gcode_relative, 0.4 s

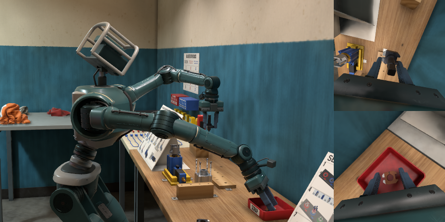R 715 -328 31, 54 -18 -82, -31 -95 0, 52. L 509 198 214, -1 1 -100, 95 31 0, 42. Base. Camera 433 -1677 548, -7 99 -14, 100 7 2

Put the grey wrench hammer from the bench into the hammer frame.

T1 G91 G1 X-1.2 Y-0.2 Z36.7 A0.0 B-0.1 C-0.5 S55.6
T2 G91 G1 X0.0 Y0.0 Z0.0 A0.0 B0.0 C0.0 S31.6
